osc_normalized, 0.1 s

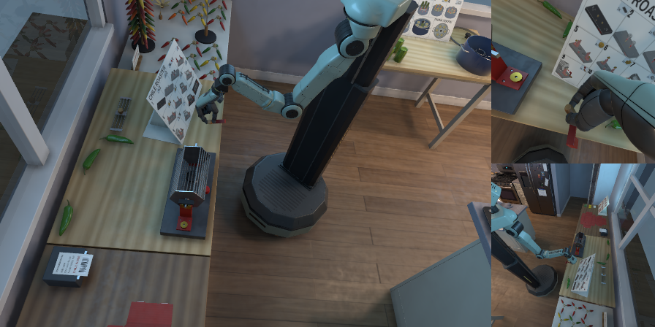R 440 -349 104, -5 34 -94, 45 -83 -32, 4, tips 17 41 148, 23 73 150, 8 54 76, -13 52 68. Base. Camera 1279 371 1352, -51 -29 -81, -66 74 15

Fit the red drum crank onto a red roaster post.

[0.021, -0.002, 0.014, 0.100, -0.011, -0.179, 1.00, 0.000, 0.000, 0.000, 0.000, 0.000, 0.000, 0.000, 0.000, 0.000, 0.000, 0.000, 0.000, 0.000, 0.000, 0.000]
